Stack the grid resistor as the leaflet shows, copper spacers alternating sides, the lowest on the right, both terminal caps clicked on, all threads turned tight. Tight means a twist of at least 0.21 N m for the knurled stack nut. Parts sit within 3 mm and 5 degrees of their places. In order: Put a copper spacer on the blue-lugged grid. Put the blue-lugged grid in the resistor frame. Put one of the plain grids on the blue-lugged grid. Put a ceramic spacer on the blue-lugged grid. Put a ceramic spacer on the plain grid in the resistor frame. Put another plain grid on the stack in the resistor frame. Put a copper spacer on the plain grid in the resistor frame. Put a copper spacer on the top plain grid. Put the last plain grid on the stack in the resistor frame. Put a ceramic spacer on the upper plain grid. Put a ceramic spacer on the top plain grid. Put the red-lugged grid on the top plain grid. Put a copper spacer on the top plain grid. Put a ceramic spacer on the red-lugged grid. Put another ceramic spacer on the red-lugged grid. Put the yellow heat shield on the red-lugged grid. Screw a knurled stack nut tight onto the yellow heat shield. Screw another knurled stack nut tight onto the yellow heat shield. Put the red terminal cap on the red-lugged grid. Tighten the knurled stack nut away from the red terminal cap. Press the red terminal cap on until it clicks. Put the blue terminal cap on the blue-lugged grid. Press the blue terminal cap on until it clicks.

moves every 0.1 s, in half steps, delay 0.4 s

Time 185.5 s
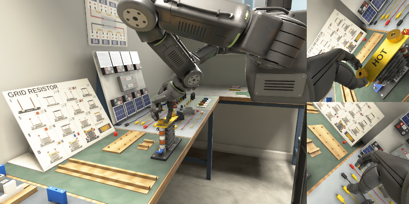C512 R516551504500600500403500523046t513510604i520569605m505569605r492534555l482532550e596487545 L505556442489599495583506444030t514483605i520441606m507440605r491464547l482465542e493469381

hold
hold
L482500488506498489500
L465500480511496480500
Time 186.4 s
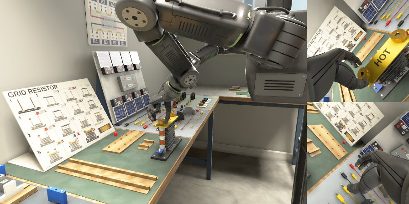C512 R516551505500600500403500523046t513510604i520569605m505569605r491534555l482532550e596487545 L502557441496600498584502446041t515486605i522434606m507433605r491464547l482465542e493470377

L533498536500494500500
L548500514500494500500e502498539
L551500491500494500500e504494528
L540502466500494500500e502494500
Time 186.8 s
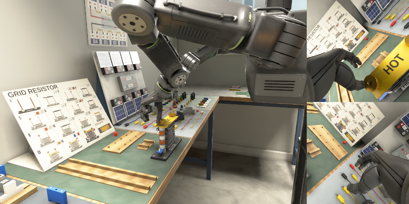C512 R516551504500600500403500523046t513510604i520569605m505569605r491534555l482532550e596487545 L496557443500600500585500448040t508485604i522434606m507433605r491464547l482465542e492473372

L519502449500494500500e499496475
L491502447500494500500e497498456
L469502456500494500500e498498454
L453502480500494500500e500498471
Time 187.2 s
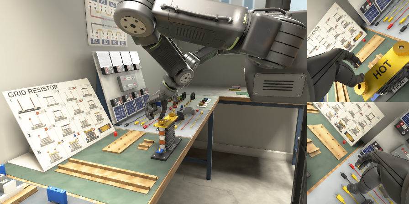C512 R516551505500600500403500523046t513510604i520569605m505569605r491534555l482532550e596487545 L502557447500600500587500451024t516470602i522434606m507433605r491464547l482465542e492473378

L452502506500494500500e499498494
L467500532500494500500e500498520
L490500545
L517500543500494502500
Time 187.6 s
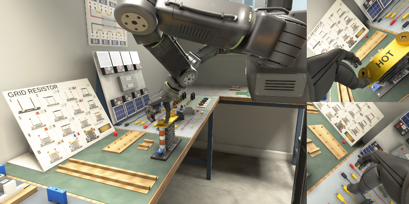C512 R516551504500600500403500523046t513510604i520569605m505569605r491534555l482532550e596487545 L502557440500600500589500454042t518487605i522434606m507433605r491464547l482465542e492472374

L538500533
L549500509502494500500
L550500484502494500500
L535502461502494500500e498500489
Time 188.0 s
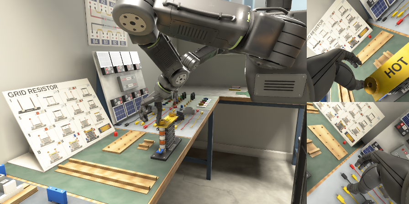C512 R516551504500600500403500523046t513510604i520569605m505569605r491534555l482532550e596487545 L496557444500600500590500456036t506482604i522434606m507433605r491464547l482465542e492472374

L513502448500494500500
L487502448500494500500
L464502459498494500500
L452502486500494500500
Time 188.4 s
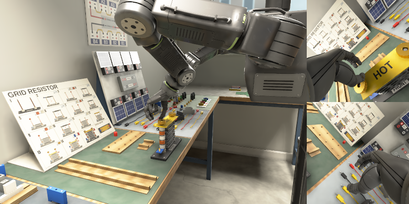C512 R516551505500600500403500523046t513510604i520569605m505569605r491534555l482532550e596487545 L502557447500600500591500459024t515470602i522434606m507433605r491464547l482465542e492473380

L452502512500494500500
L472500537500494500500
L496498546e503500544
L522498542500496500500e505498552
